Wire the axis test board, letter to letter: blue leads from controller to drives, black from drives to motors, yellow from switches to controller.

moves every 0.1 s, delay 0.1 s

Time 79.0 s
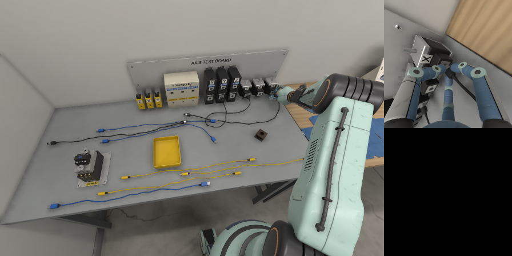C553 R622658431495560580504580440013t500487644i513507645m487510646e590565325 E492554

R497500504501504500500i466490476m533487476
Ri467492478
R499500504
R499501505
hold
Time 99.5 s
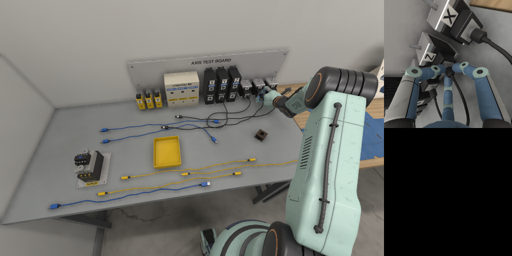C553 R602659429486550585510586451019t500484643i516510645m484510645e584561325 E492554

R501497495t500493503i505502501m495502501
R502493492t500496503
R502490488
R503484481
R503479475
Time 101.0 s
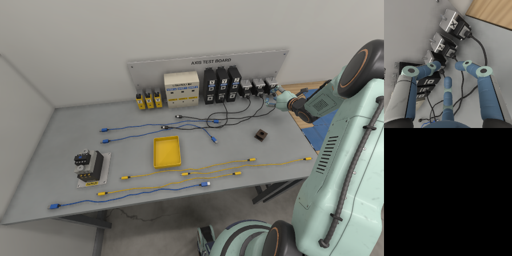C553 R605642409486550585510586451033t500475647i521512646m479512646e584541313 E492554

R500499500 B500512500
B500518501
B500524501
B500528501
B500531501
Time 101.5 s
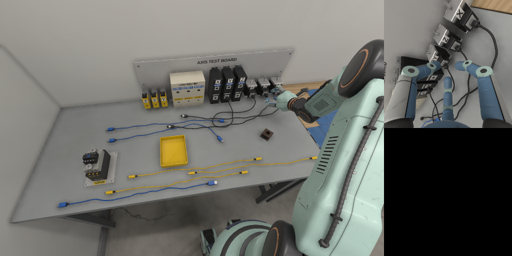C553 R605642409486550585510586451033t500475647i521512646m479512646e584541313 E492554

B500534501
B499535501
B499534501
B500533501
B500530501
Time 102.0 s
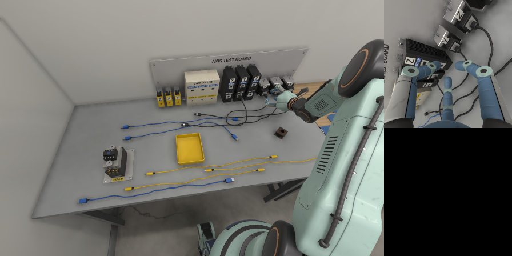C553 R605642409486550585511586451033t500475647i521512646m479512646e584541313 E492554

B500526501
B500521500
B500515500
B500510500
hold
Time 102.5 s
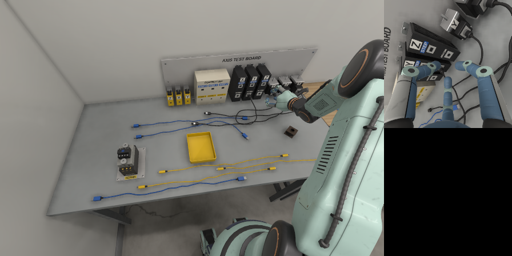C553 R605642409486550585511586451033t500475647i521512646m479512646e585541313 E492554

hold
hold
hold
hold
R499500500
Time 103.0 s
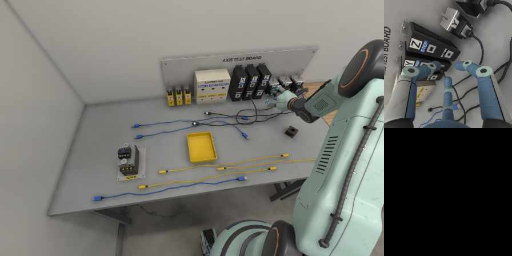C553 R605642409486550585511586451033t500475647i521512646m479512646e584541313 E492554

hold
hold
R489501498t500502499m501500500
R476502495500499500500i499499500
R462503493499495500500
R455503492498489500500
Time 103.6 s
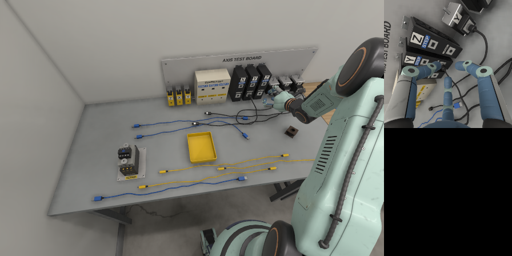C553 R598643408484551585511586451032t500476646i521512646m480512646e580539313 E492554

R457503493496481499500
R462503494495474498500
R465503495494471498500
R467503495494472498500
R467503495495472497500
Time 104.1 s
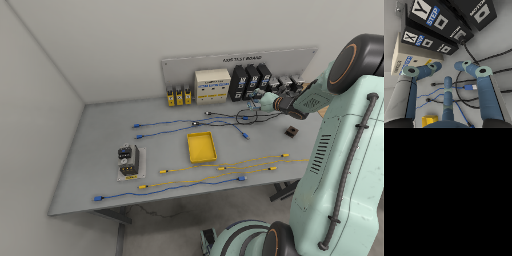C553 R575644404454558567534582453031t500477646i520512646m480512646e578540315 E492554

R468504494495471497500
R468504495495471496500
R466505496496472495500
R461508495497473495500
R457511494498476496500
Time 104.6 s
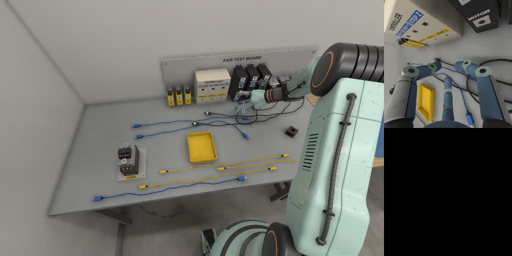C553 R556647400433567531561574472031t500477646i520512646m480512646e573547322 E492554

R460516496499485498500
R466520497
R478520498500499500500
R489518500
R496510501
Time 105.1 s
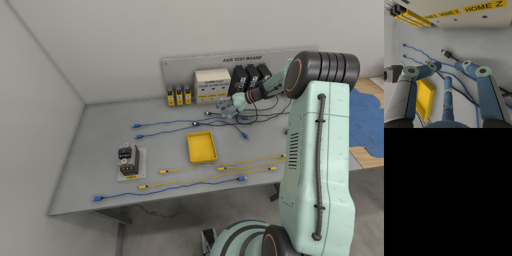C553 R538657398430570517568572483031t500477646i520512646m480512646e566553327 E492554

hold
R500500500
hold
hold
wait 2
R493502503
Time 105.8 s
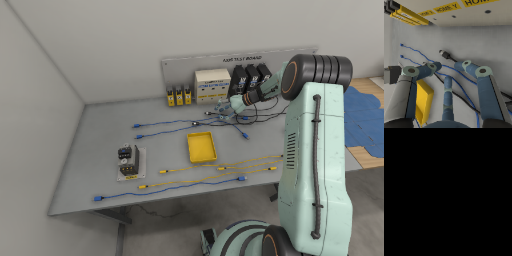C553 R538658398430570517567572483031t500477646i520512646m480512646e566554327 E492554

R486505507500499500500
R481508509500498500500
R481508509500498500500
R484509506
R487508504500499500500
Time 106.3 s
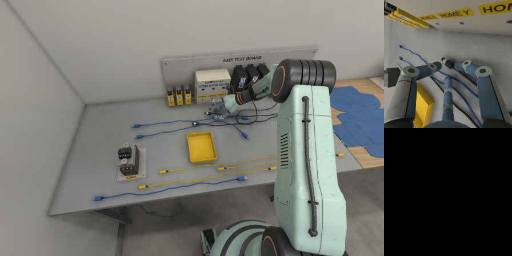C553 R529662402430570515568572485031t500477646i520512646m480512646e561559330 E492554

R490508503
R492507502
R495505501
R498504500t500504500i497498500m503498500
R500504500
